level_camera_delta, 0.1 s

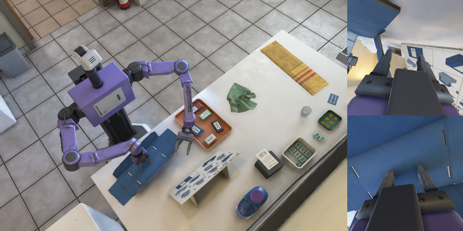R -312 1619 564, 16 96 -21, -78 0 -63, 59. L -76 1585 627, -26 41 -87, 96 1 -28, 64. Base. Camera 1637, -7 87 49, 100 8 0

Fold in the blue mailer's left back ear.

R503513500501500500501 L465514505497517501502
